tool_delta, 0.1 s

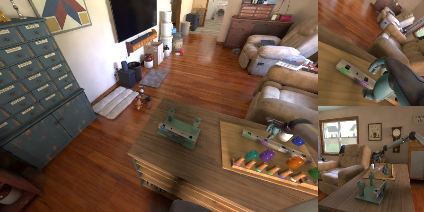R 683 657 442, 0 100 0, 54 0 84, 49, tips 15 15 124, 24 79 125, 6 79 125, -10 40 66, -21 39 60. Base. Camera 797, 0 69 73, 100 0 0

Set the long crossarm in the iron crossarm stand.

R438529511500500501501t500500500i500500500m500500500r500500499l500500500 B500500500
